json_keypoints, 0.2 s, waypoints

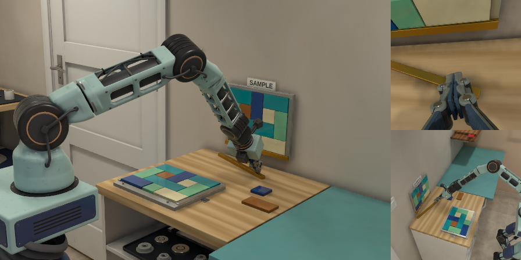R 804 -47 33, 69 17 -70, 24 -97 0, 0. Base. Camera -573 -982 640, 72 63 -28, 66 -75 2
{"arm": {"points": [720.8, -67.1, 117.5, 801.8, -37.5, 33.4, 806.5, -56.9, 33.5]}, "base": [0.0, 0.0, 0.000]}

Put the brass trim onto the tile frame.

{"arm": {"points": [691.2, -55.1, 112.3, 770.6, -23.5, 27.5, 775.7, -43.1, 27.4]}, "base": [0.0, 0.1, 0.000]}
